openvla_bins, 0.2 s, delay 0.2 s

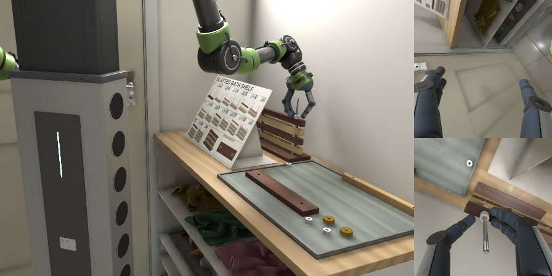R 326 -88 1415, -2 96 28, -81 -18 56, 26, tips 0 -22 145, 12 21 147, -12 21 147. L -417 13 1399, 33 43 84, -30 89 -34, 126, tips 0 75 145, 12 -74 147, -12 -74 147. Base. Camera 475, 2 -96 -28

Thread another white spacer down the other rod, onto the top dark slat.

128 104 120 128 128 128 54 128 128 128 128 127 128 128 128 128 128 128 128 128 128 128 255 128 128 128 128 128 128 128 128 128 128 128 128
